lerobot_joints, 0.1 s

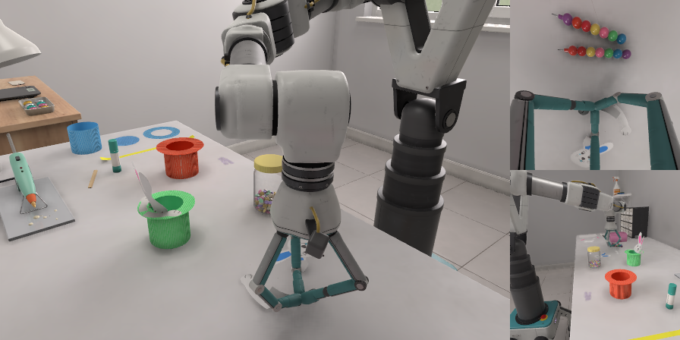R joints 82 -15 -90 45 -103 83 -60, 551 252 5, 0 0 -100, 52 -86 0, 0, tips 0 -6 166, 4 1 167, -6 3 167. Torso joints 263. Base. Camera 816 581 413, -46 -78 -42, -86 51 0
{"j1.pos": 82.1, "j2.pos": -15.0, "j3.pos": -89.8, "j4.pos": 45.0, "j5.pos": -102.9, "j6.pos": 83.0, "j7.pos": -60.4, "grip.pos": 0, "thumb_x.pos": 0.0, "thumb_y.pos": -5.7, "thumb_z.pos": 166.5, "index_x.pos": 4.0, "index_y.pos": 1.3, "index_z.pos": 167.3, "middle_x.pos": -5.8, "middle_y.pos": 3.2, "middle_z.pos": 167.5, "t1.pos": 263.5, "forward.pos": 0.0, "left.pos": 0.0, "turn_left.pos": 0.0}

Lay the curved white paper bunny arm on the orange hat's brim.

{"j1.pos": 82.5, "j2.pos": -14.9, "j3.pos": -89.6, "j4.pos": 45.3, "j5.pos": -102.6, "j6.pos": 83.5, "j7.pos": -60.2, "grip.pos": 0, "thumb_x.pos": 0.0, "thumb_y.pos": -0.1, "thumb_z.pos": 163.8, "index_x.pos": -4.4, "index_y.pos": -2.5, "index_z.pos": 162.7, "middle_x.pos": 2.8, "middle_y.pos": -1.3, "middle_z.pos": 162.7, "t1.pos": 263.4, "forward.pos": 0.0, "left.pos": -0.1, "turn_left.pos": 0.0}
